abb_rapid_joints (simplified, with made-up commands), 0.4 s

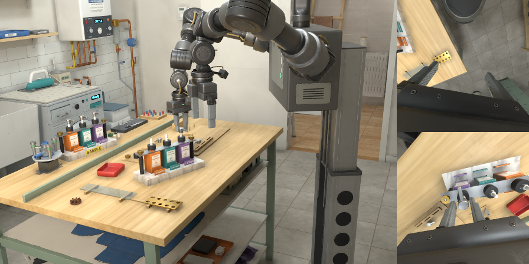R joints 108 14 -128 105 -54 8 -131, 502 -142 177, 1 0 -100, 78 63 1, 32. L joints 129 43 -120 129 -71 21 -165, 420 292 335, 0 0 -100, -39 92 0, 110. Torso joints 863. Base. Camera 453 1598 709, -1 -95 -30, -100 2 -3
T_ROB_R: MoveAbsJ [107.7,13.9,-127.9,104.8,-53.5,8.2,-130.9], v10, fine, tool0;
T_ROB_R: g_MoveTo 31.5;
T_ROB_L: MoveAbsJ [129.5,42.9,-119.6,129.3,-71.4,20.8,-164.8], v10, fine, tool0;
T_ROB_L: g_MoveTo 110.0;
Set_torso [862.8];
Set_base [0.0,0.0,0.0];

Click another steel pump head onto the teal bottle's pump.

T_ROB_R: MoveAbsJ [109.9,15.0,-127.0,106.2,-54.6,10.1,-130.0], v50, fine, tool0;
T_ROB_R: g_MoveTo 40.5;
T_ROB_L: MoveAbsJ [129.5,42.9,-119.6,129.4,-71.4,20.8,-164.7], v10, fine, tool0;
